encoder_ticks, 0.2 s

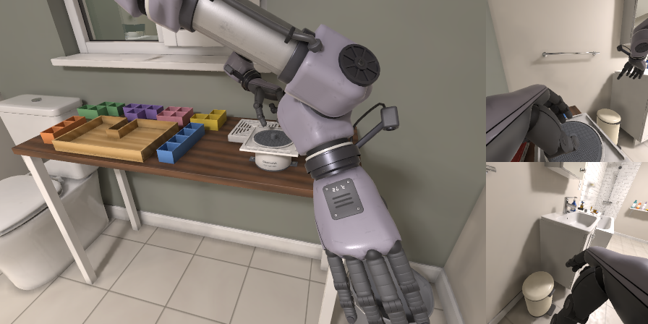R joints 38 -17 22 113 48 -52, 606 -69 133, 41 15 -90, 35 -94 0, 96, tips 15 -12 123, 26 105 124, 5 106 125, -16 106 122, -40 102 103. L joints -28 34 81 136 -27 -75, 292 339 128, 30 -56 -77, -95 -13 -27, 31, tips 15 -24 124, 23 -70 126, 5 -70 125, -11 -40 66, -27 -37 59. Torso joints 774. Base. Camera 553 -344 427, -40 76 -51, 90 44 -3
2484,1853,2293,3332,2599,1456,96,15,-12,123,26,105,124,5,106,125,-16,106,122,-40,102,103,1734,2435,2967,3597,1737,1195,31,15,-24,124,23,-70,126,5,-70,125,-11,-40,66,-27,-37,59,774,0,0,2048

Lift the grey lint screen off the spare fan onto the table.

2484,1854,2293,3333,2598,1455,96,15,-12,123,26,105,124,5,106,125,-16,106,122,-40,102,103,1779,2402,2892,3619,1684,1158,31,14,-23,124,22,-70,125,5,-70,125,-11,-40,66,-27,-37,59,774,0,0,2048
